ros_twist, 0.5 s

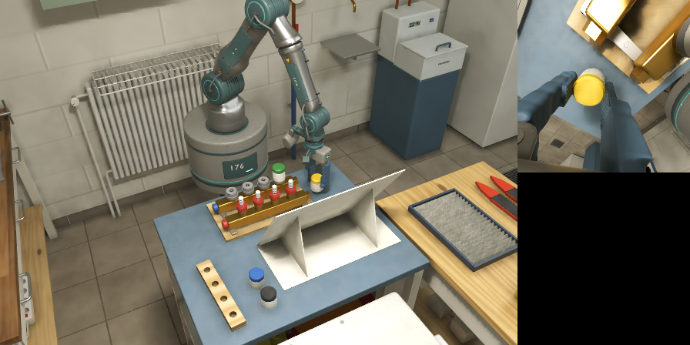R 420 183 911, -1 -1 -100, -91 -40 1, 43. Base. Camera 1544 -451 1973, -73 28 -63, 39 92 -5

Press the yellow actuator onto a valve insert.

twist: {linear: {x: -0.026, y: -0.133, z: 0.205}, angular: {x: -0.02, y: -0.02, z: -0.19}}
gripper: {position: 0.033}
cmd_vel: {linear: {x: 0.000, y: 0.000}, angular: {z: 0.000}}
